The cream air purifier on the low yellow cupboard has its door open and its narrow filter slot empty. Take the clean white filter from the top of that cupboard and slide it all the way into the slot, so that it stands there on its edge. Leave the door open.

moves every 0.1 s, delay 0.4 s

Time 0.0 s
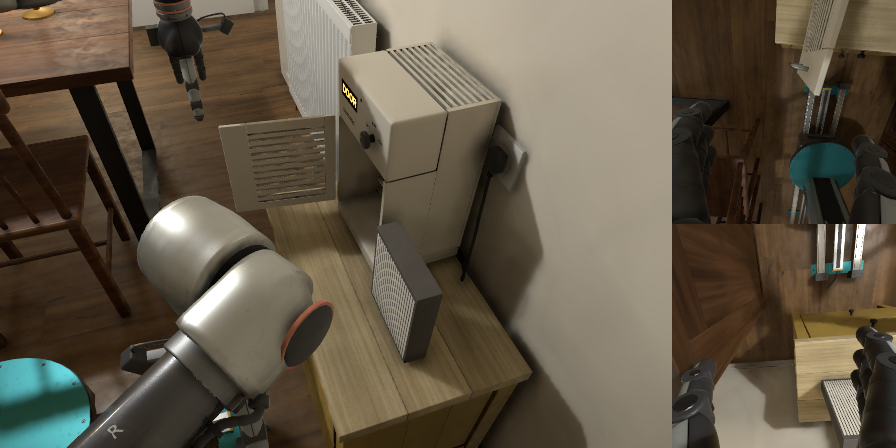C545 R478621304500600500470500595126t500425645i523574647m500574647r477574647e432572236 L433611451500600500531500405126t500576645i523426647m500426647r477426647e357569481

hold
L503496500498501499500
L508489501494503497500
L512484502490505495500
L514481502488506494500
L514482502488506494500
L513484501489506495500
L509490501493504497500
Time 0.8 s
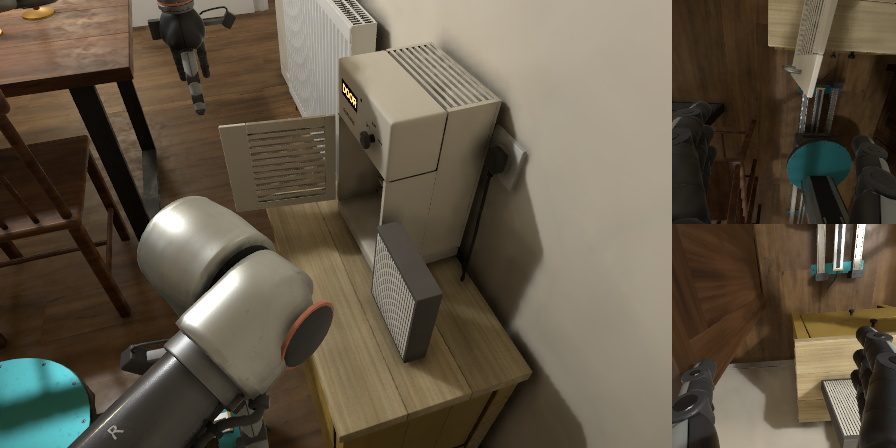C545 R478621304500600500470500595126t500425645i523574647m500574647r477574647e432572236 L435608451503600494527493404126t500576645i523426647m500426647r477426647e357569482

L504496500
hold
hold
hold
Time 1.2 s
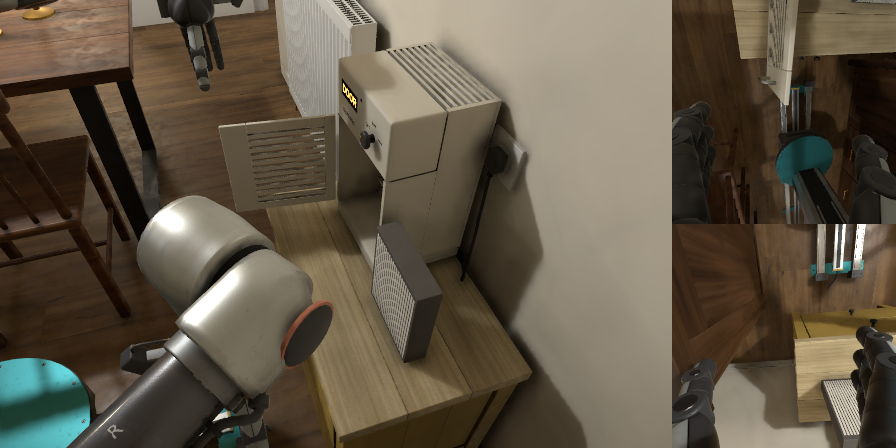C545 R478621304500600500470500595126t500425645i523574647m500574647r477574647e432572236 L441600452509597476517475405126t500576645i523426647m500426647r477426647e358569481

R500497500 L500498500
R500490500e500491500 L500491500e499491501
R500482500e500483500 L500482500e499484500
R500477500e500478500 L499476500e500479500
R500478500e500479500 L499478500e500479500
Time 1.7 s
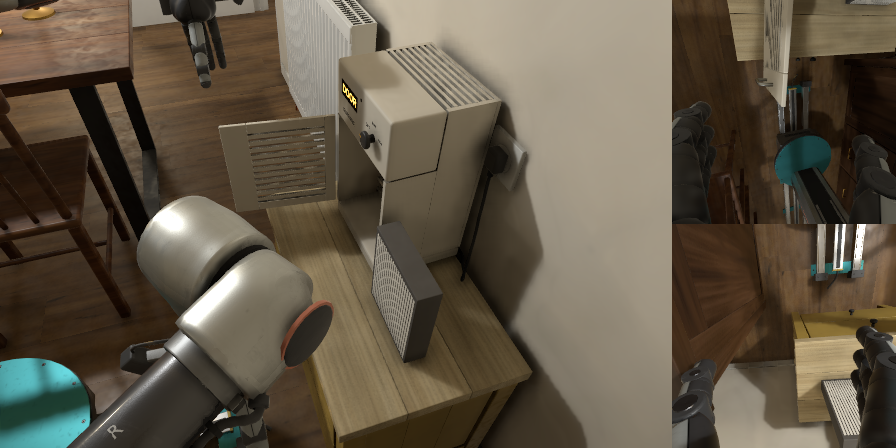C545 R478621304500600500470500595126t500425645i523574647m500574647r477574647e432572236 L442600452509596475517474405126t500576645i523426647m500426647r477426647e359569481

R500480500e500481500 L500480500e499480500
R500484500e500482500 L501484500e499482500
R500491500e499487500 L501491500e498488501
R500498500 L500498500
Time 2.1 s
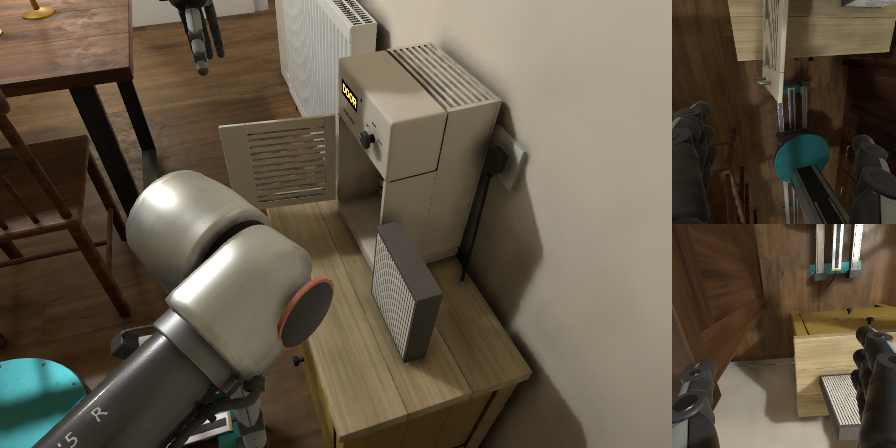C545 R478613304500600500469500595126t500425645i523574647m500574647r477574647e433565236 L442592452510596475517474405126t500576645i523426647m500426647r477426647e359562481

hold
hold
hold
hold
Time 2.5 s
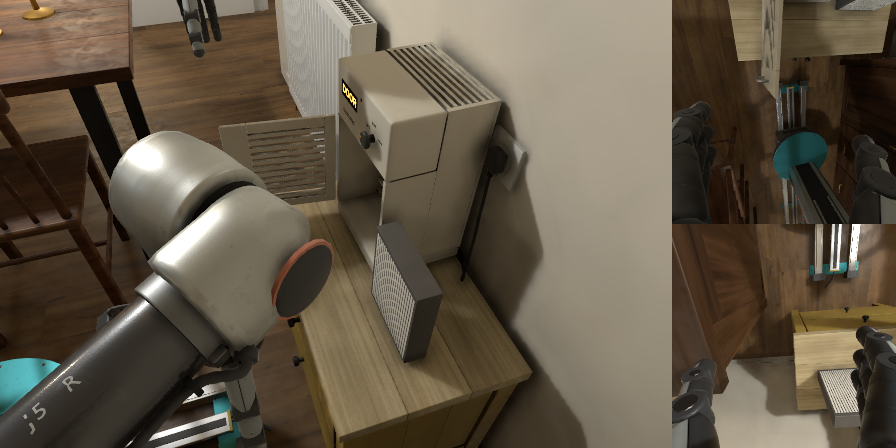C545 R478606304500600500470500595126t500425645i523574647m500574647r477574647e432558236 L442586452510596475517474405126t500576645i523426647m500426647r477426647e359554481

B504500500
B512500500
B524500500
B535500501
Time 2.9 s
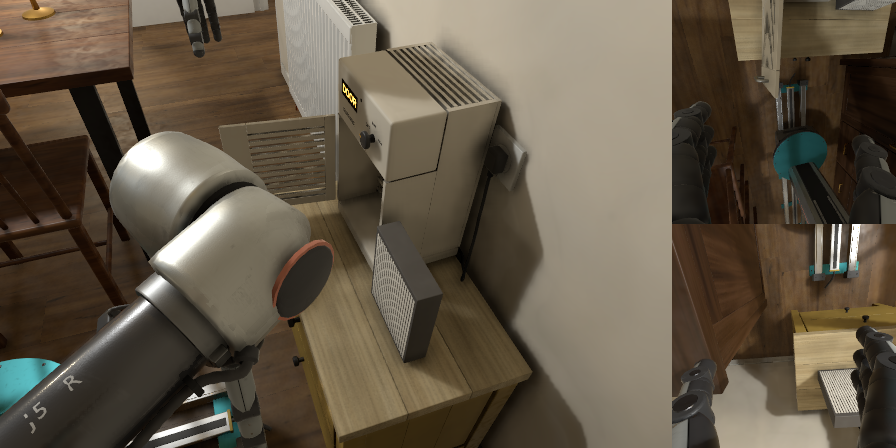C545 R478606304500600500469500595126t500425645i523574647m500574647r477574647e432558236 L442586452509596475517474405126t500576645i523426647m500426647r477426647e358554481

B544500501
B552500501
B558500501
B562500501
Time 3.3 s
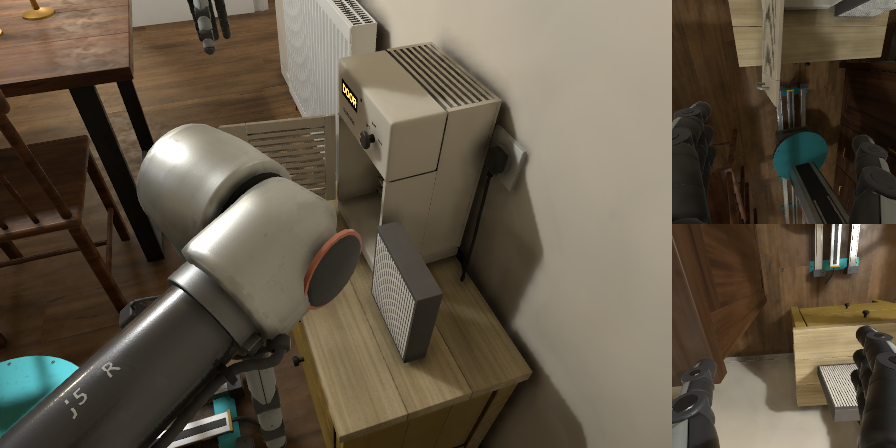C545 R484606306500600500469500595126t500425645i523574647m500574647r477574647e437558237 L448585454510596475517474405126t500576645i523426647m500426647r477426647e363554482

B564500500
B564500500
B562500501
B558500501
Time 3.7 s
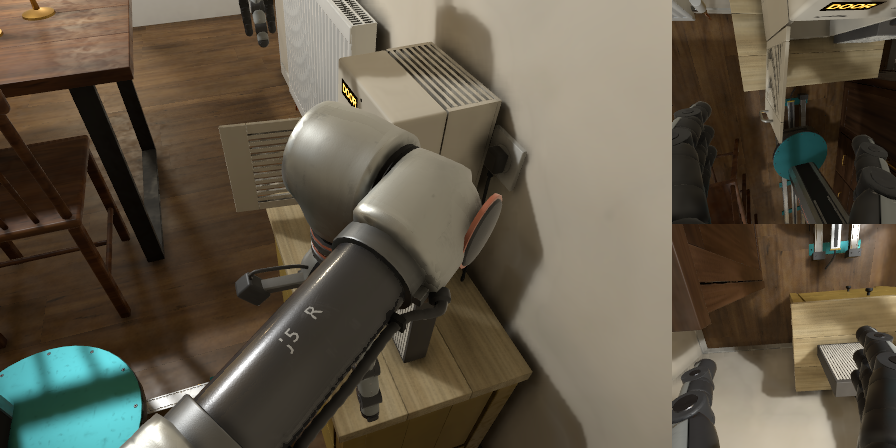C545 R508606314500600500469500595126t500425645i523574647m500574647r477574647e459558245 L471585462510596475517474405126t500576645i523426647m500426647r477426647e384554489

B552500501
B545500501
B536500501
B526500500
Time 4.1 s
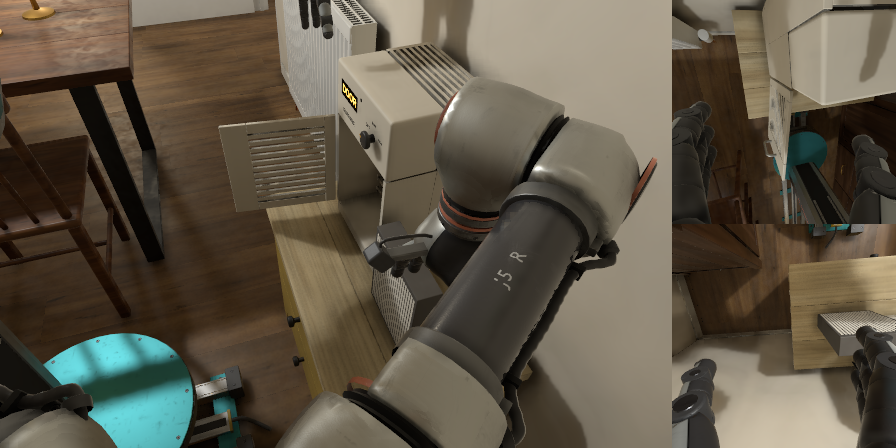C545 R535607324500600500469500595126t500425645i523574647m500574647r477574647e486558254 L498586471509596475517474405126t500576645i523426647m500426647r477426647e411554498

B515500500
L498498500500500499500
hold
hold
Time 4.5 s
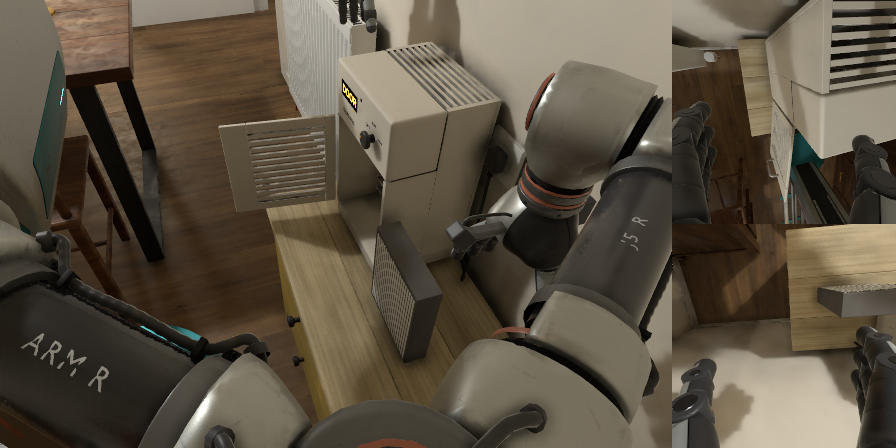C545 R553607330500600500469500595126t500425645i523574647m500574647r477574647e506558260 L516586477509596475518474405126t500576645i523426647m500426647r477426647e430554505

hold
hold
hold
hold
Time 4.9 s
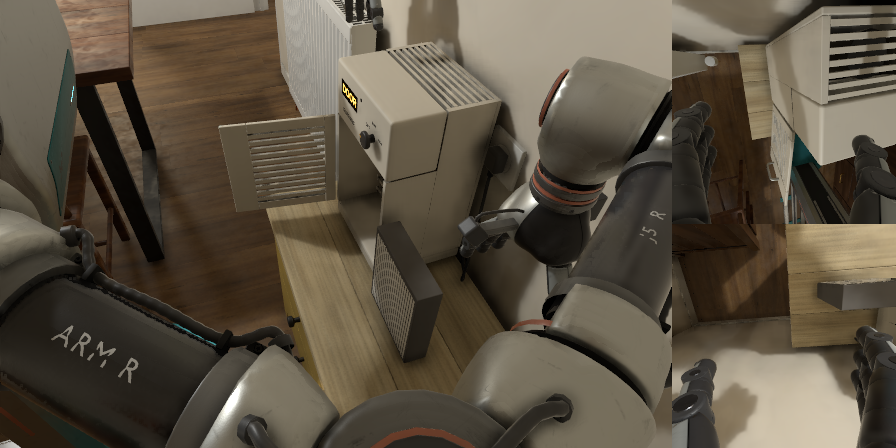C545 R555606330500600500469500595126t500425645i523574647m500574647r477574647e510558262 L517585478510596475517474405126t500576645i523426647m500426647r477426647e434554506

hold
R500500500500499500500
R498502502501496501500
R495505505503492502500e500498499
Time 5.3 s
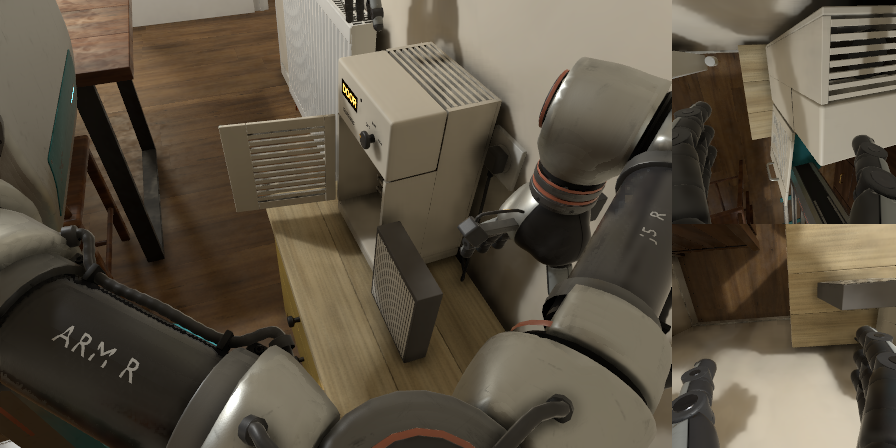C545 R555606331500600500469500595126t500425645i523574647m500574647r477574647e510558262 L518586478510596475517474405126t500576645i523426647m500426647r477426647e434554506

R491507508504487503500e500497499
R488508510506482504500e499497497
R485511511509478505500e499498497
R483513513511476506500e497498494
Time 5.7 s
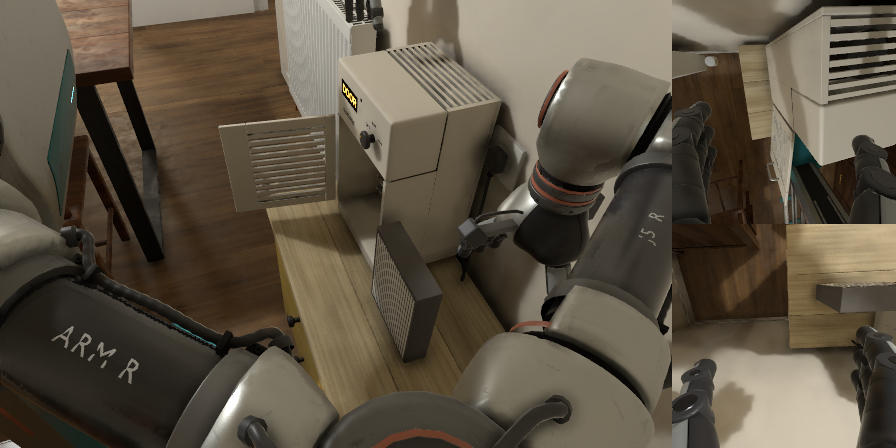C545 R554607331499600501464498593126t500425645i523574647m500574647r477574647e510558262 L518586478510596475517474405126t500576645i523426647m500426647r477426647e434554506

R481513514513474506500e498496495
R480513514516472505500e497495493
R480512514519472504500e496498492
R481512514521473503500e496496492
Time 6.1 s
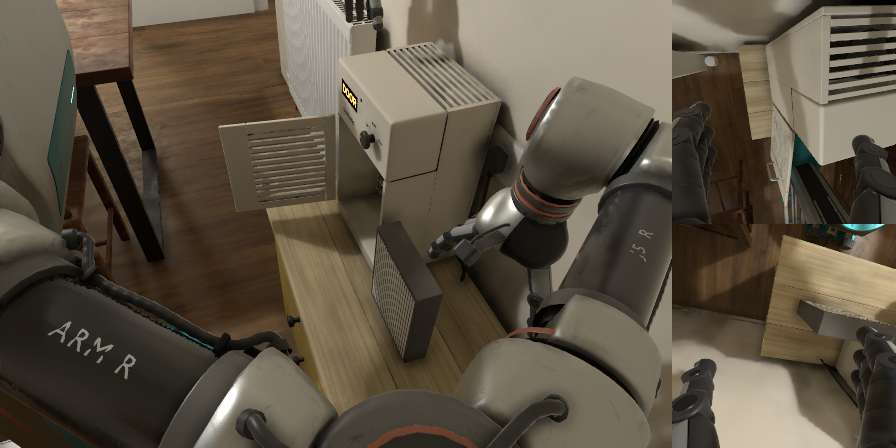C545 R548611336491599510439486578126t500425645i523574647m500574647r477574647e509557260 L518586478510596475517474405126t500576645i523426647m500426647r477426647e434555506

R483512513522475501500e496496492
R487511511523478498500e496497492
R492511508523481496500e495497491
R496511505522485493500e495498491
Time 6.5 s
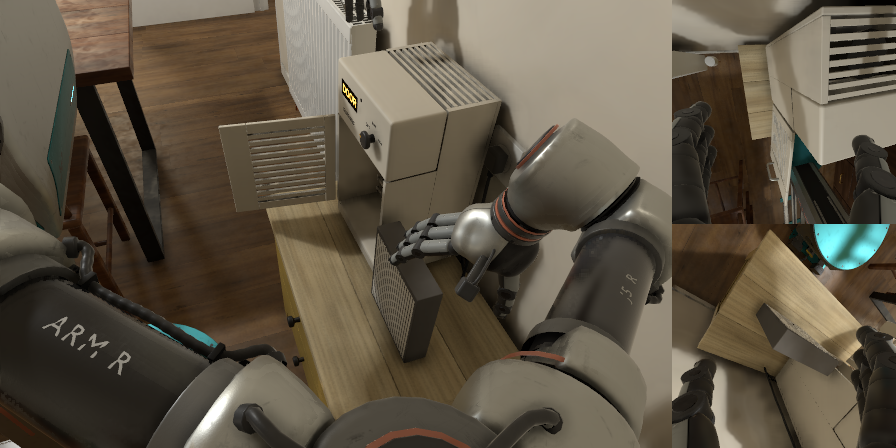C545 R539617343476593528415466540126t500425645i523574647m500574647r477574647e508555258 L518586478510596475517474405126t500576645i523426647m500426647r477426647e434554506

R501512502520488491500e494497490
R505513498518491490500e495496491
R509514495516494489500e495497491
R511515492513497488500e494498491
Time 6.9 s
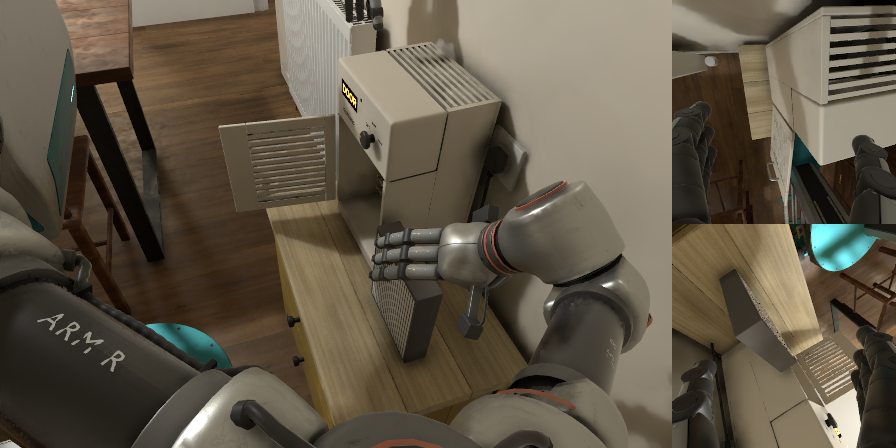C545 R534622348467582547407464498126t500425645i523574647m500574647r477574647e507553255 L518586478510596475517474405126t500576645i523426647m500426647r477426647e434554506

R511515490509498488500e495498492
R511515488506499488500e497497494
R510514488504500490500e495499493
R509510490503500492500e496498495
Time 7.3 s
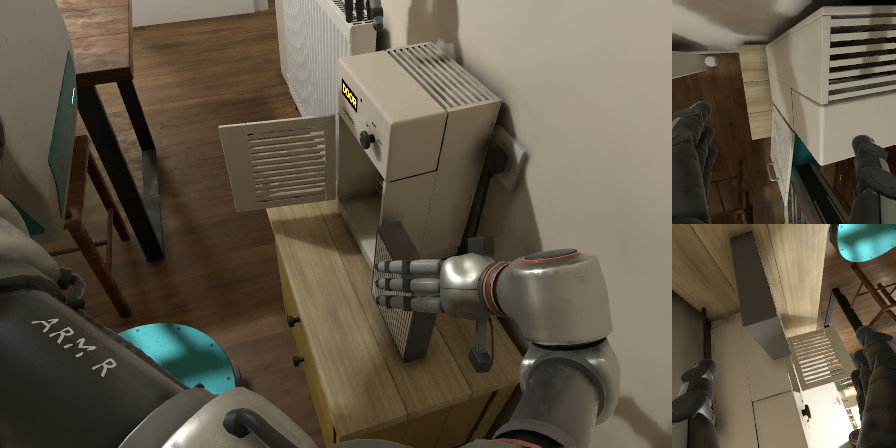C545 R537628347472572563404482479126t500425645i523574647m500574647r477574647e505552252 L518586478510596475518474405126t500576645i523426647m500426647r477426647e434555506

R506509492502500494500e499498498
R504506495501500496500
R502502498
R500500499
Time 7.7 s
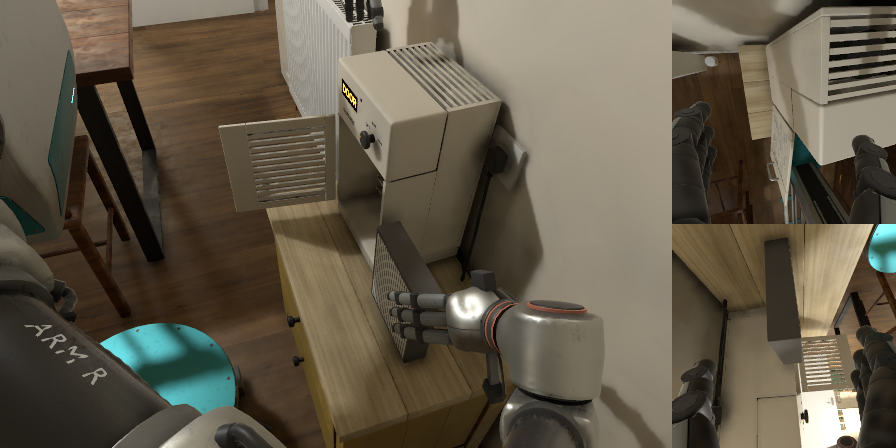C545 R542633343483570569403500476126t500425645i523574647m500574647r477574647e503551249 L518585478510596475517474405126t500576645i523426647m500426647r477426647e434555506

hold
hold
R500509498501499501500
R500518496502497503500e499520503
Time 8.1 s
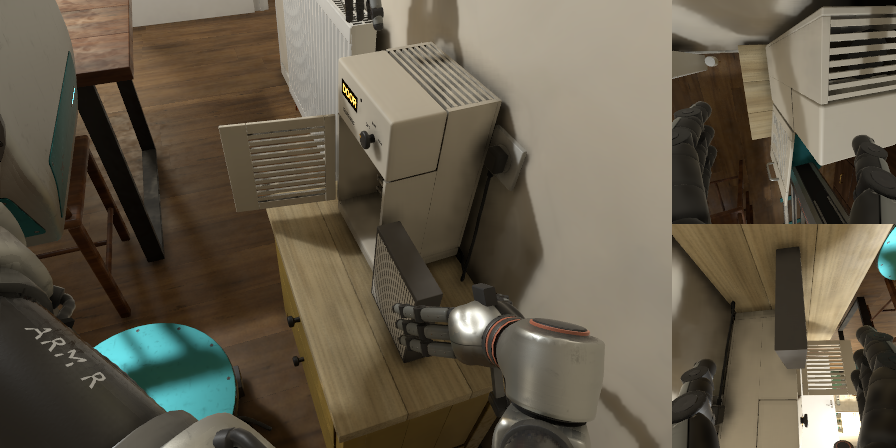C545 R543636341486570570403504476126t500425645i523574647m500574647r477574647e502551248 L518586478510596475517474405126t500576645i523426647m500426647r477426647e434555506

R501520495503496504500
R500518495503496504500
R500510498
hold
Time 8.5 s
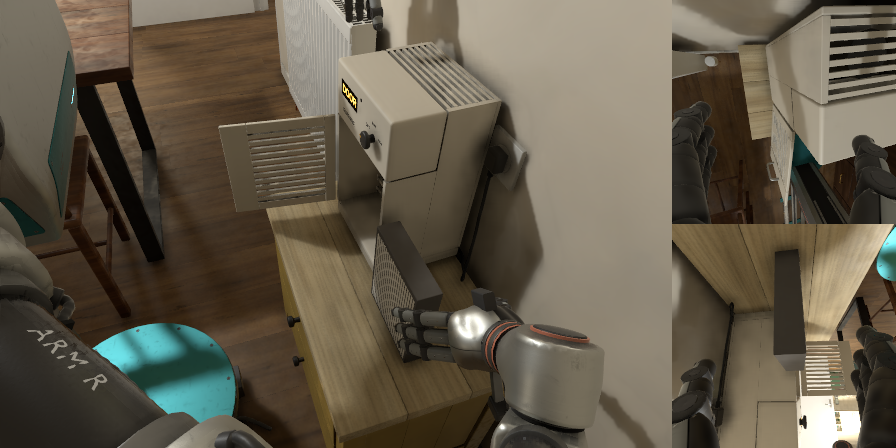C545 R543638340484569571403504474126t500425645i523574647m500574647r477574647e502552248 L517586478510596475517474405126t500576645i523426647m500426647r477426647e434555506

hold
hold
R497507507t500503500i500497500m500497500r500497500
R495514516t500508500i500492500m500492500r500492500
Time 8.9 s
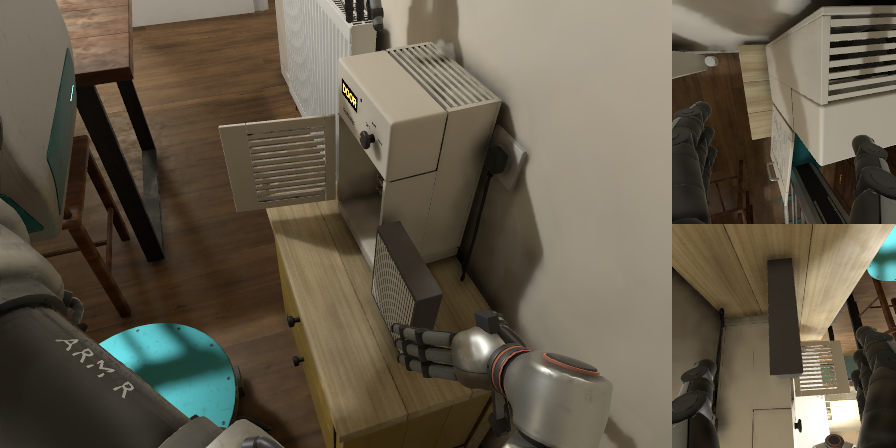C545 R543644339478566572405500470126t500425645i523574647m500574647r477574647e503560251 L518586478510596475517474405126t500576645i523426647m500426647r477426647e434554506

R494518521t500512500i500488500m500488500r500488500
R493520523t500511500i500489500m500489500r500489500
R493520523t500509499i500490499m500490499r500490499
R493519522t500507500i500496500m500496500r500496500
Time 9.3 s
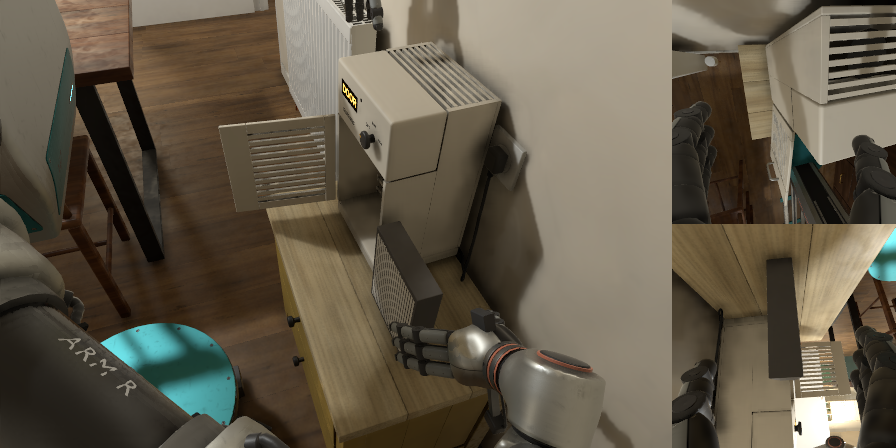C545 R542646341478566572405500470126t500426645i523572647m500572647r477572647e503560251 L518586478510596475517474405126t500576645i523426647m500426647r477426647e434554506

R493517520i500496500m500496500r500496500
R495515517t500504502i500496501m500496501r500496501
R496512513t500497500i500498500m500498500r500498500
R496509510t500501499
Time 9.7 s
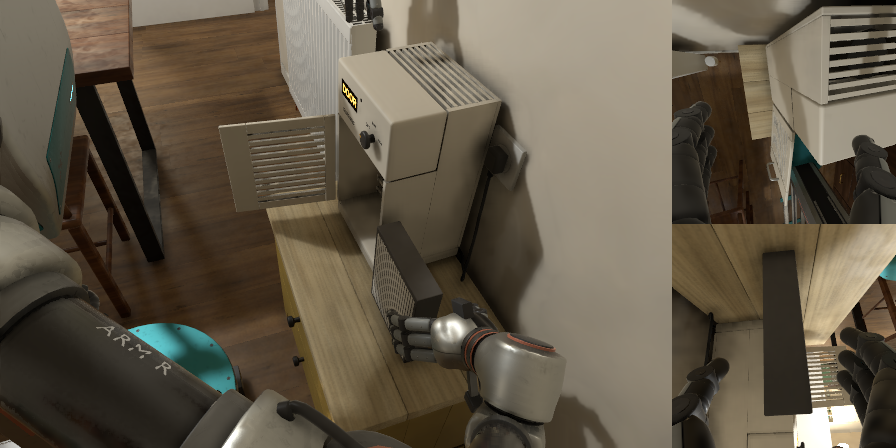C545 R539655351477566572405500470102t500438645i523558647m500558647r477558647e506567258 L518586478510596475517474405126t500576645i523426647m500426647r477426647e434554506

R498504505t500511500i500495500m500495500r500495500
Rt500501499i500501500m500501500r500501500
R500500500t500500499
hold
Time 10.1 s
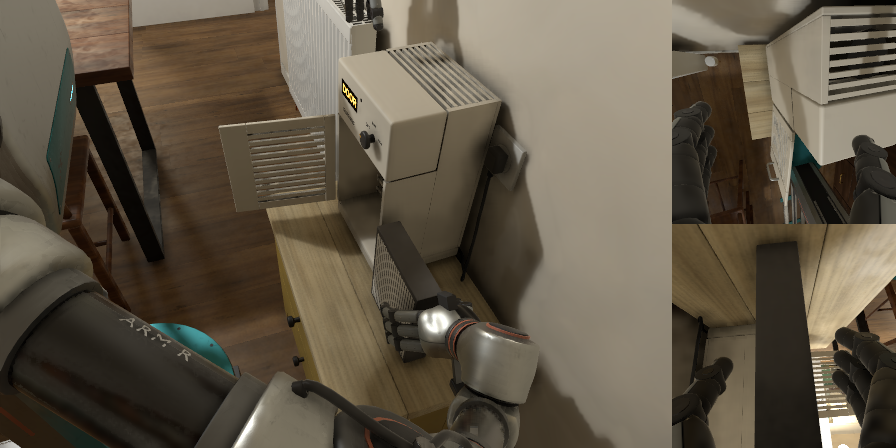C545 R537661358478566572405500470097t500440646i523555647m500555647r477555647e507572264 L518586478510596475517474405126t500576645i523426647m500426647r477426647e434554506

Rt500501499i500498499m500498499r500498499
Rt500505500
Ri500496500m500496500r500496500
Rt500504500i500495500m500495500r500495500
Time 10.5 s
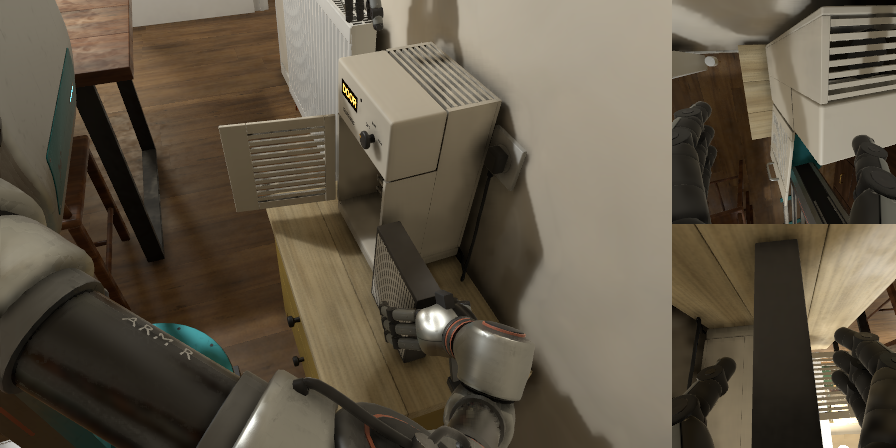C545 R537662359478566572405500470094t500444645i523555647m500555647r477555647e507573264 L518586478510596475517474405126t500576645i523426647m500426647r477426647e434554506

Ri500495500m500494500r500494500
Rt500502500i500495500
Rt500502500i500495500m500495500r500495500
Rt500503500i500495500m500495500r500495500
Rt500504500i500495500m500495500r500495500
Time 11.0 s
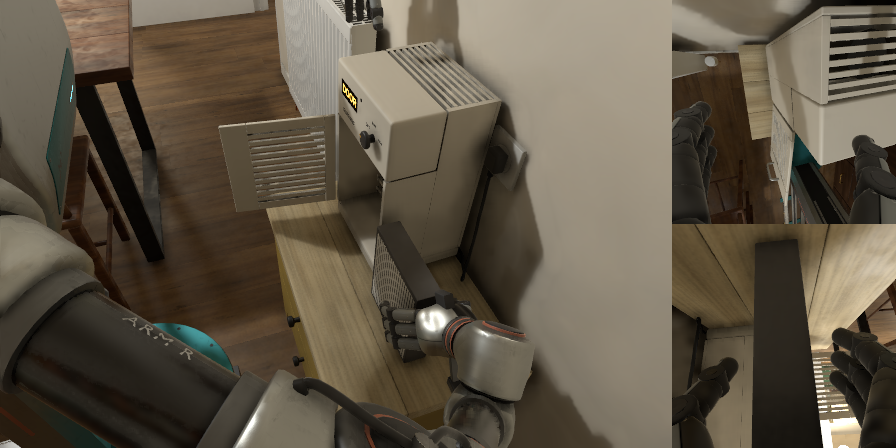C545 R537662359478566572404500470087t500447645i523551647m500551647r477551647e507573264 L518586478510596475517474405126t500576645i523426647m500426647r477426647e434554506

Rt500504500i500495500m500495500r500495500
Rt500504500i500495500m500495500r500495500
Rt500504500i500495500m500495500r500495500
Rt500504500i500495500m500495500r500495500
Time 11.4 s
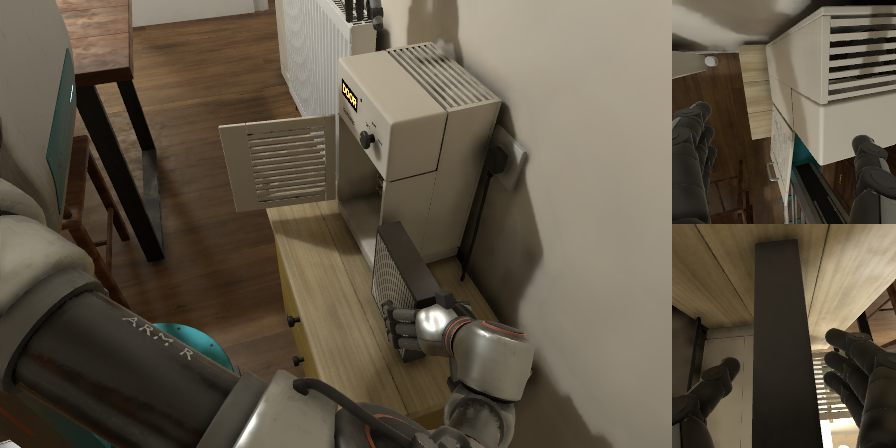C545 R537662359478566572404500470079t500449645i523546647m500545646r477545646e507573264 L518586478510596475517474405126t500576645i523426647m500426647r477426647e434554506

Rt500504500i500495500m500495500r500495500
Rt500505500i500495500m500495500r500495500
Rt500505500i500495500m500495500r500495500
Rt500505500i500495500m500495500r500495500
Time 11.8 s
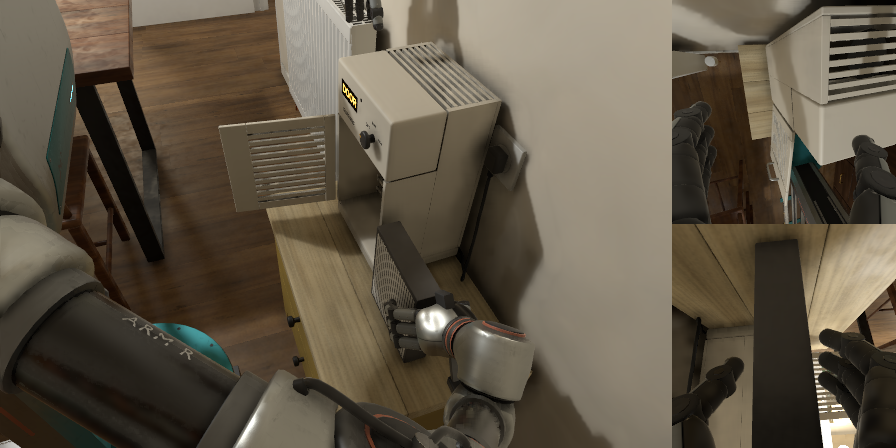C545 R537662359478566572404500470069t500453645i523540647m500540646r477540646e507573264 L518586478510596475517474405126t500576645i523426647m500426647r477426647e434554506

Rt500505500i500495500m500495500r500495500
Rt500505500i500495500m500495500r500495500
Rt500505500i500495500m500495500r500495500
Rt500505500i500495500m500495500r500495500
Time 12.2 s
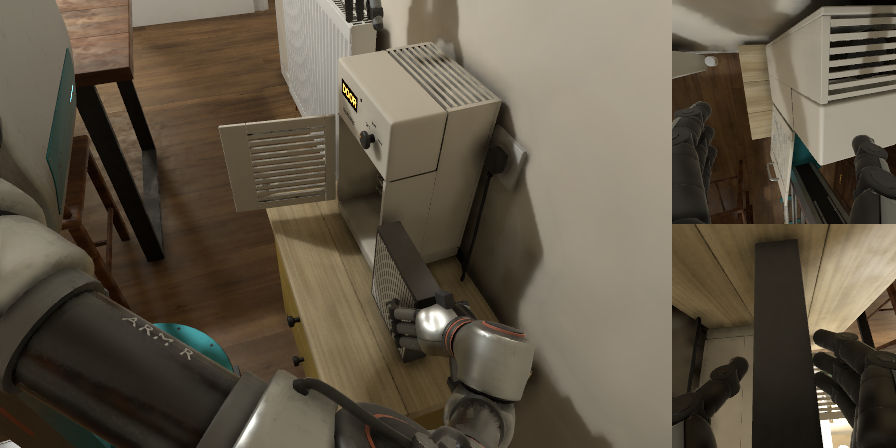C545 R537662359478566572404500470059t500457645i523535647m500534646r477534646e507573264 L518586478510596475517474405126t500576645i523426647m500426647r477426647e434554506

Rt500505500i500495500m500495500r500495500
Rt500505500i500495500m500495500r500495500
Rt500502500i500495500m500495500r500495500
Ri500499500m500499500r500499500
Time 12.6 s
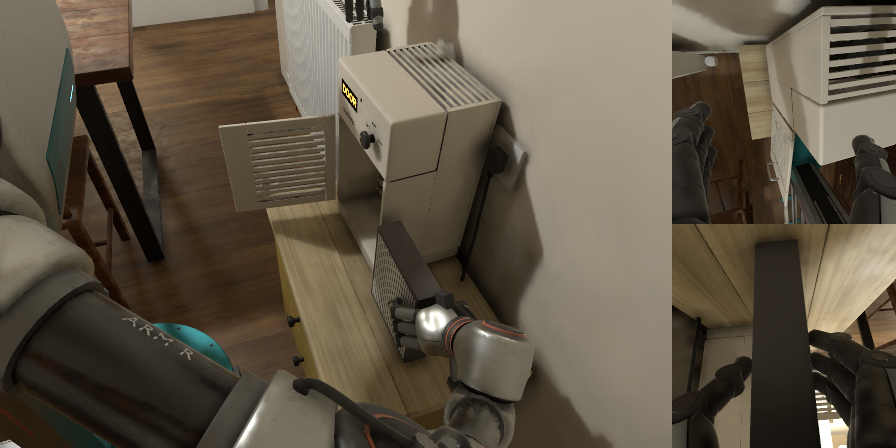C545 R537662359478566572404500470049t500462645i523529647m500529647r477529647e507573264 L518586478510596475517474405126t500576645i523426647m500426647r477426647e434554506

Rt500513497i500494498m500495498r500495498
Rt500525493i500489497m500489497r500490497
Rt500533488i500484495m500484495r500485495
hold
Ri500483495m500483495r500483495
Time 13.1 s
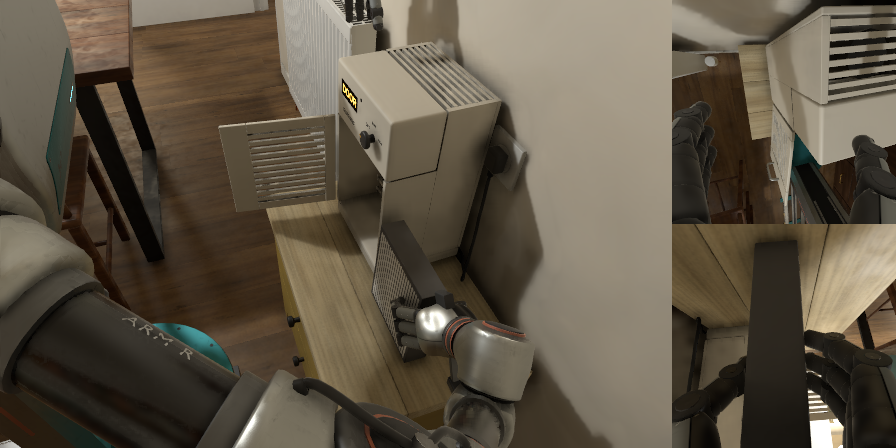C545 R537662359478566572404500470042t500465645i523525647m500525647r477524647e507573264 L518586478510596475517474405126t500576645i523426647m500426647r477426647e434554506

hold
hold
R500494500
R500487500e503488496
R500481500
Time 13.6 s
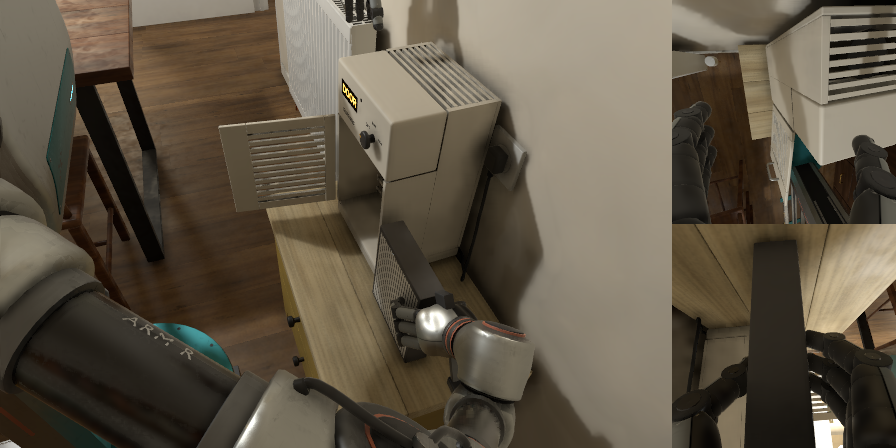C545 R537662359478566572405500470039t500468644i523525647m500525646r477524646e507573265 L518586478510596475517474405126t500576645i523426647m500426647r477426647e434554506

R500477500
R500478500
R500482500
R500490500
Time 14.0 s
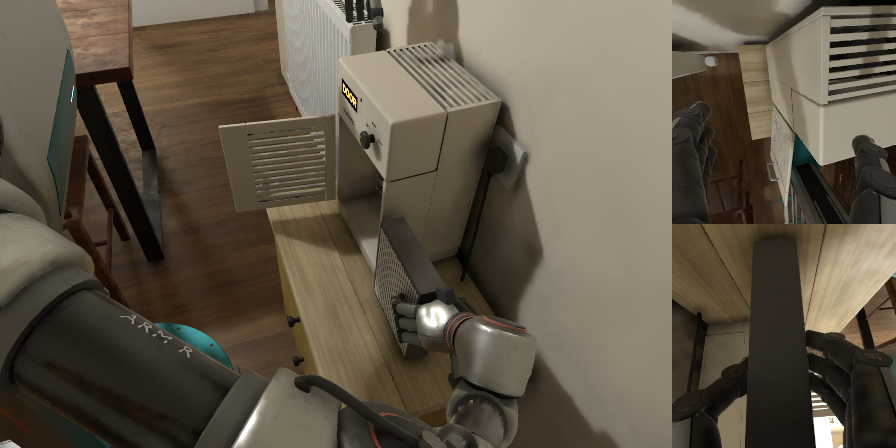C545 R537658359478566572404500471039t500468644i523525647m500525646r477524647e508571264 L518586478510596475517474405126t500576645i523426647m500426647r477426647e434554506

hold
R500499500
hold
R499499500
